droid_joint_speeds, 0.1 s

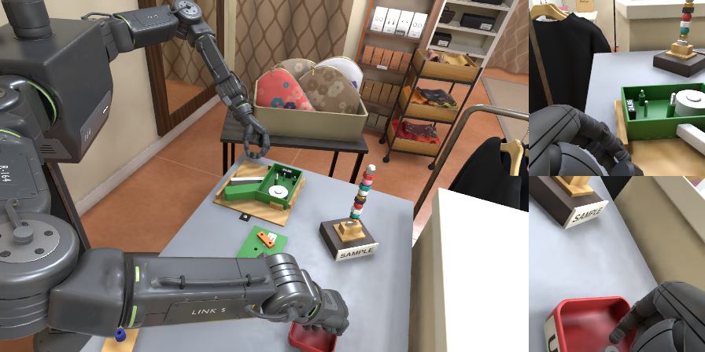R joints 92 64 -112 79 95 -33 -1, 597 -396 21, 0 0 -100, 96 27 0, 15, tips 13 20 104, 13 59 105, 5 36 61, -8 34 54, -18 33 49. L joints 98 54 -125 114 46 -14 95, 497 103 39, -11 -61 -79, -98 17 1, 18, tips 13 -24 104, 20 -56 105, 6 -54 105, -8 -36 47, -18 -35 43. Torso joints 658. Base. Camera 439 -676 585, 9 77 -63, 100 -6 8

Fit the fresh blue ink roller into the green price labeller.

[0.23, 0.08, -0.05, 0.10, 0.02, -0.16, 0.01, 0.81, 0.000, 0.000, 0.000, 0.000, 0.000, 0.000, 0.000, 0.000, 0.000, 0.000, 0.000, 0.000, -0.003, -0.004, 0.014, -0.07, 0.01, 0.05, -0.01, -0.02, -0.01, -0.02, 0.96, 0.000, 0.000, 0.000, 0.000, 0.000, 0.000, 0.000, 0.000, 0.000, 0.000, 0.000, 0.000, 0.000, 0.000, 0.000, 0.012, 0.000, 0.000, 0.00]
